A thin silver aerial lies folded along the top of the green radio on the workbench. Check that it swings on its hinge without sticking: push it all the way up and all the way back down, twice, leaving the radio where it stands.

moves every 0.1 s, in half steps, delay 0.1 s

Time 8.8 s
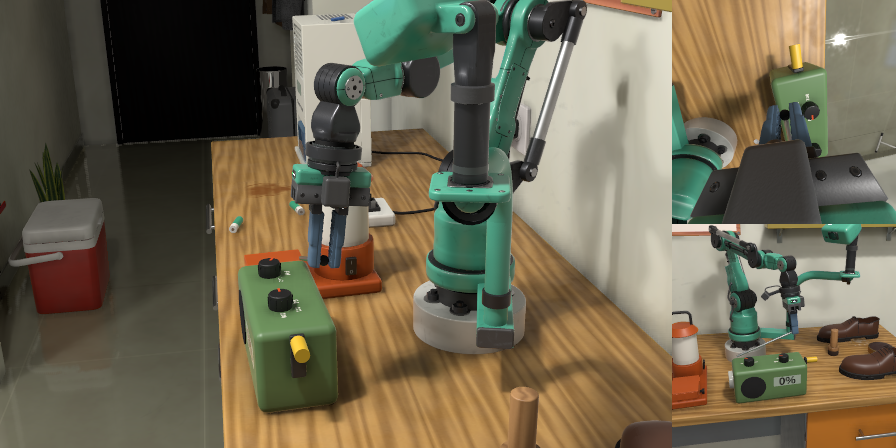C520 R493583455488599488403486480011

R494446527495500508500
R494446532495500508500
R492448533493502510500
R492454533493502510500
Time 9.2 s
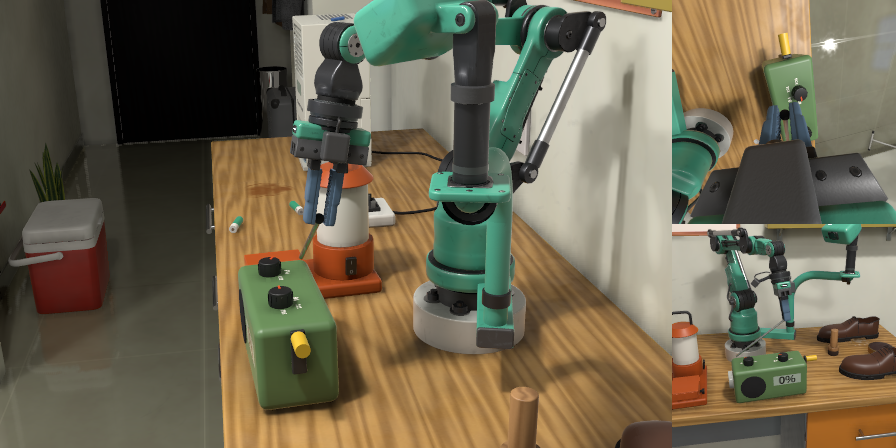C520 R492573460482597484404479482011

R493464529
R496476521498500506500
R498486511
hold
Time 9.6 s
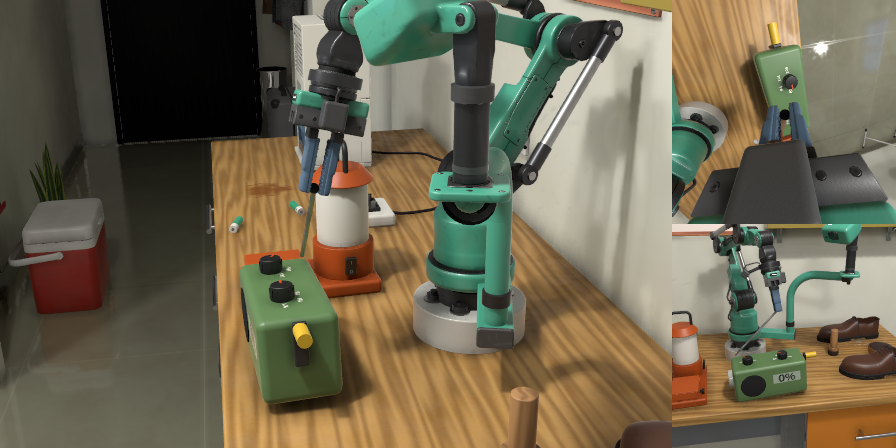C520 R491567466478596481405474483010

R500496500500502500500
hold
hold
R504500493503500502500
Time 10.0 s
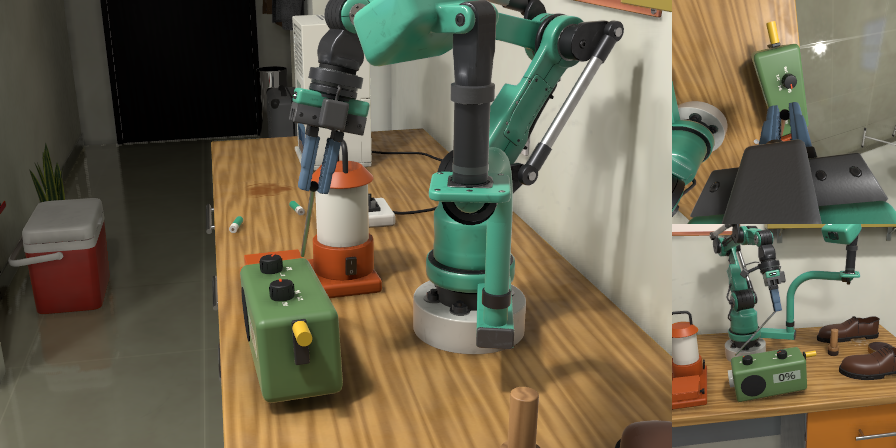C520 R491567466477596481405474483010

R508506488505500503500
R510508485507500504500
R510508488507500504500
R509508489505500503500
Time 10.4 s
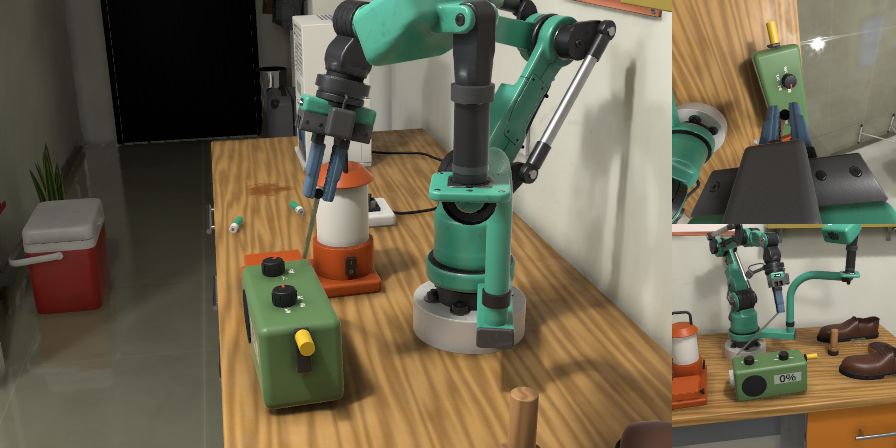C520 R492569463475596485406472482010

R505504492503500502500
R503502495502500501500
hold
hold
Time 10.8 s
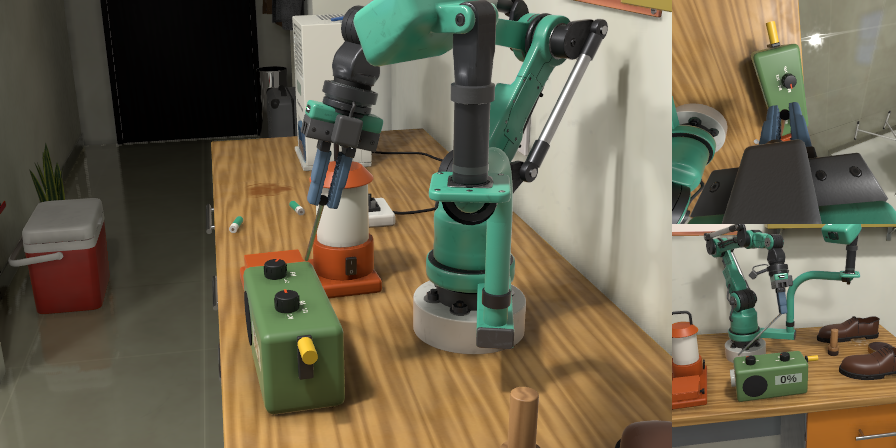C520 R493570462473596488406471481010

hold
R500494500
hold
hold
